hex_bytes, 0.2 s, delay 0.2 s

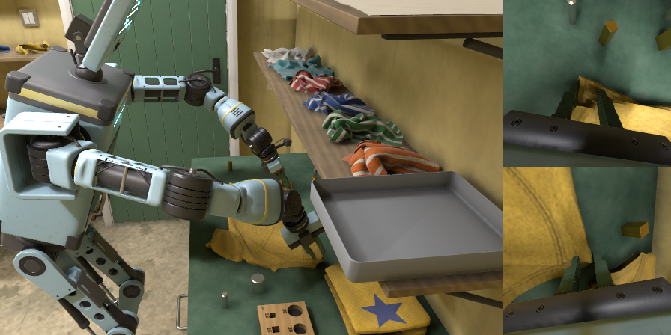R 190 765 920, 50 86 9, 85 -51 14, 22. L 131 770 1338, 49 87 8, 16 1 -99, 33. Base. Camera 1600, 0 47 88, 100 0 0

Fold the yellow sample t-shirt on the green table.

804826774800800800CBB8267EF774800800800B20800800800
